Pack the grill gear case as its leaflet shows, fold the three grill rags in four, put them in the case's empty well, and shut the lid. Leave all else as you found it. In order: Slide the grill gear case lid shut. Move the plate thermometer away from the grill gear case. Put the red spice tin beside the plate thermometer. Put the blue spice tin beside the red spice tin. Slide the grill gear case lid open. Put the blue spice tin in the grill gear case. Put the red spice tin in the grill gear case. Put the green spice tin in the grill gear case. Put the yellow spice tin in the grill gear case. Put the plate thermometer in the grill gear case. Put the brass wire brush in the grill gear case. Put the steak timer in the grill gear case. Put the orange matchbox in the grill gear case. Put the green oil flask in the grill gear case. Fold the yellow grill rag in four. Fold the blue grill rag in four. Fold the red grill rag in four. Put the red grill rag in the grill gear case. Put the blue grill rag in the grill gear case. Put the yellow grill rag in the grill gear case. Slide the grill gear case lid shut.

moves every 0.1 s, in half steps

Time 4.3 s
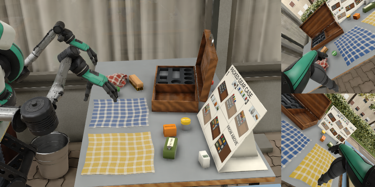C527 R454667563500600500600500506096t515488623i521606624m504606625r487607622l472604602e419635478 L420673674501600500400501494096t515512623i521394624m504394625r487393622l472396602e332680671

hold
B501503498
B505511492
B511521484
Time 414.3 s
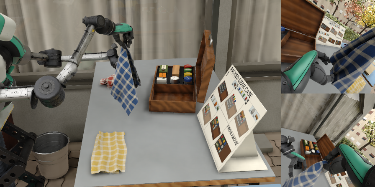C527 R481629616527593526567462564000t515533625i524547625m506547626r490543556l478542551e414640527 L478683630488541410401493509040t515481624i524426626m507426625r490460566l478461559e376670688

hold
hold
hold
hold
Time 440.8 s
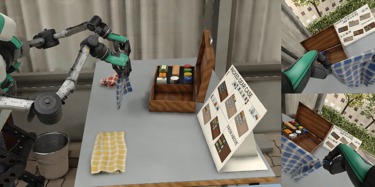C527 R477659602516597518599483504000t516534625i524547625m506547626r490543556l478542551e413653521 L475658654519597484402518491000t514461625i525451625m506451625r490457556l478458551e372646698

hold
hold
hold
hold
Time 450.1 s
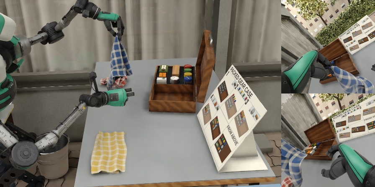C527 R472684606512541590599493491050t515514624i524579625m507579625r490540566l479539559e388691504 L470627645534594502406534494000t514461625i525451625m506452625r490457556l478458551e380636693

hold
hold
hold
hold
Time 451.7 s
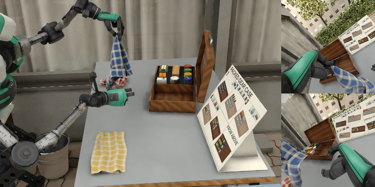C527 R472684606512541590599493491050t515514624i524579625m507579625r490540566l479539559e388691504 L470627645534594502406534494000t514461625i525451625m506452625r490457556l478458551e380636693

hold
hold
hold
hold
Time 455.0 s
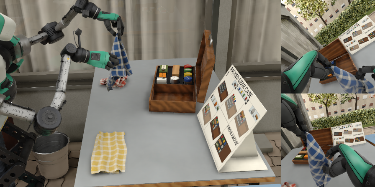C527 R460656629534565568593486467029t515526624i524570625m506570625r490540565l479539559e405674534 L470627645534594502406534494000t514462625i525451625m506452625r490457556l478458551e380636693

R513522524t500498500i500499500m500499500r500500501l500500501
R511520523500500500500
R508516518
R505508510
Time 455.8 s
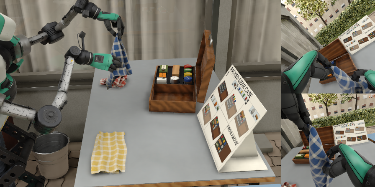C527 R463660634534565568593486467030t515524624i524569625m506570625r490540566l479539560e404674537 L470627645534594502406534494000t514462625i525451625m506452625r490457556l478458551e380636693

hold
hold
hold
hold
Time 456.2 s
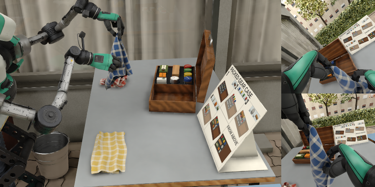C527 R463660634534565568593486467030t515524624i524569625m506570625r490540566l479539560e404674537 L470627645534594502406534494000t514462625i525451625m506452625r490457556l478458551e380636693

hold
hold
hold
hold
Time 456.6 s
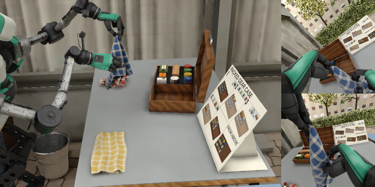C527 R463660634534565568593486467030t515524624i524569625m506570625r490540566l479539560e404674537 L470627645534594502406534494000t514462625i525451625m506452625r490457556l478458551e380636693

hold
hold
hold
hold
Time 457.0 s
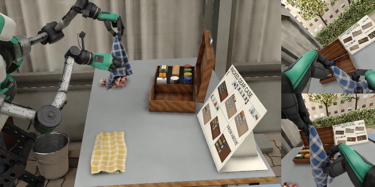C527 R463660634534565568593486467030t515524624i524569625m506570625r490540566l479539560e404674537 L470627645534594502406534494000t514462625i525451625m506452625r490457556l478458551e380636693

hold
hold
hold
hold
hold
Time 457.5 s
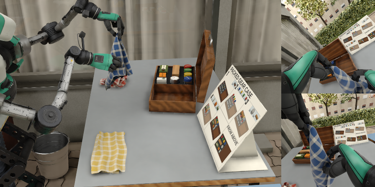C527 R463660634534565568593486467030t515524624i524569625m506570625r490540566l479539560e404674537 L470627645534594502406534494000t514462625i525451625m506452625r490457556l478458551e380636693

R499502504t500502500i500498500m500498500e506490496
R496504505t500504500i500496500m500496500e509486493
R495504507i500496500m500496500e509486493
R493504506t500504500i500496500m500496500e506488496
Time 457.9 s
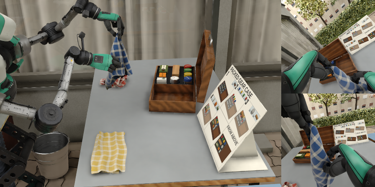C527 R462661635534565568593486466023t515527624i524565625m506566625r490540566l479539560e405672536 L470627645534594502406534494000t514462625i525451625m506452625r490457556l478458551e380636693

Rt500503500i500496500m500496500
R496500500t500503500i500496500m500496500
R496500500t499503500i500496500m500496500
Rt499503500i500495500m500496500
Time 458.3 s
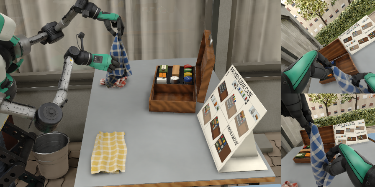C527 R461661635534565568593486466015t515531624i524561625m506561625r490540566l479539560e406671536 L470627645534594502406534494000t514462625i525451625m506452625r490457556l478458551e380636693

Rt500503500i500495500m500496500
Rt500503500m500496500
Rt500504500
hold
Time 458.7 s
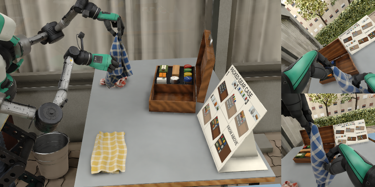C527 R461661635534565568593486467007t515535624i524556625m506557625r490540566l479539560e406671536 L470627645534594502406534494000t514462625i525451625m506452625r490457556l478458551e380636693

Rt500501500i500499500
Ri500498500m500499500r500500498l500500499
Rl500500498
R501502498t500501500m500499500r500500498
R500506496m500499500
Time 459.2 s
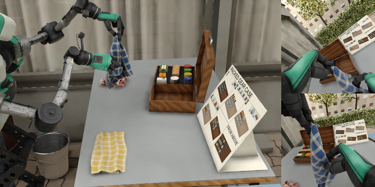C527 R461662635534565568593486467005t515536624i524555625m506556625r490540564l478539558e406672536 L470627645534594502406534494000t514462625i525451625m506452625r490457556l478458551e380636693

R498510493r500500499
R498510493t500501500i500499500m500499500
R498508493
R498508493m500499500
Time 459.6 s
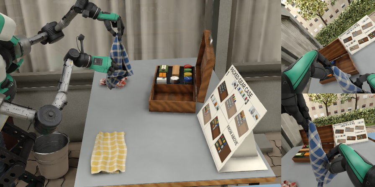C527 R461664633534565568593486466003t515537624i524554625m506555625r490540564l478539558e405673534 L470627645534594502406534494000t514461625i525451625m506452625r490457556l478458551e380636693

R498510493t500501500i500499500
R498510493
R498510493
R498510493m500499500
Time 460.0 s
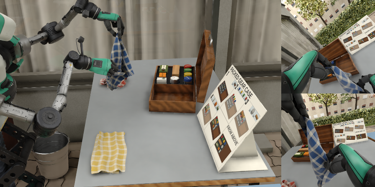C527 R461666632534565568593486467001t515538624i524553625m506554625r490540564l478539558e405674532 L470627645534594502406534494000t514461625i525451625m506452625r490457556l478458551e380636693

R498510493
R498510493r500500501
R500510494i500499500
R500510494
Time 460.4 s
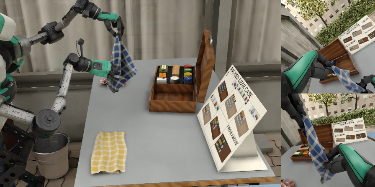C527 R461668631534565568593486467001t516537624i524554626m506554625r490540564l478539558e404676531 L470627645534594502406534494000t514461625i525451625m506452625r490457556l478458551e380636693

R498510493
R498510493l500500501
R500508496
R499504497
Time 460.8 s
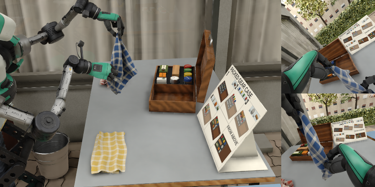C527 R461670630534565568593486467001t516537624i524553626m506554625r490540565l478539559e403677529 L470627645534594502406534494000t514461625i525451625m506452625r490457556l478458551e380636693

hold
hold
hold
hold
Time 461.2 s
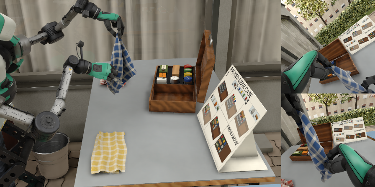C527 R460670630534565568593486467001t516537624i524553626m506554625r490540565l478539559e403677529 L470627645534594502406534494000t514461625i525451625m506452625r490457556l478458551e380636693

hold
hold
hold
hold
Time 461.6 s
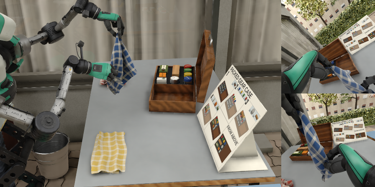C527 R461670630534565568593486467001t516537624i524553626m506554625r490540565l478539559e403677529 L470627645534594502406534494000t514461625i525451625m506452625r490457556l478458551e380636693

hold
hold
hold
hold
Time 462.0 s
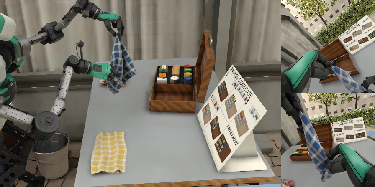C527 R461670630534565568593486467001t516537624i524553626m506554625r490540565l478539559e403677529 L470627645534594502406534494000t514461625i525451625m506452625r490457556l478458551e380636693

hold
hold
hold
hold
